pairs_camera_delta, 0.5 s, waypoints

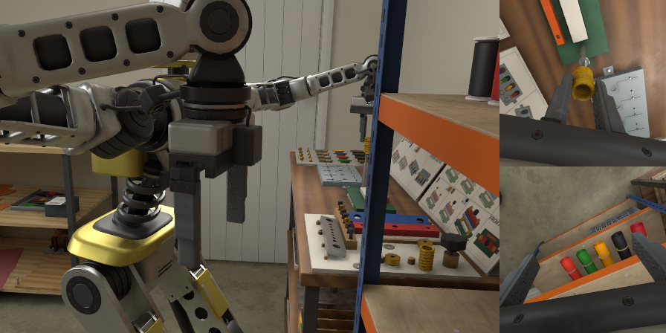R -36 68 462, -2 97 24, 33 -22 92, 110. L 350 -82 1282, -2 97 24, -83 -15 54, 25. Base. Camera 399, 2 -97 -24

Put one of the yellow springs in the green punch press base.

L: position x=-5 y=+61 z=+10 rotation rx=+0.0 ry=+0.0 rz=+0.1 grip=-25 | base forward=+0 left=+0 turn_left=+0.0
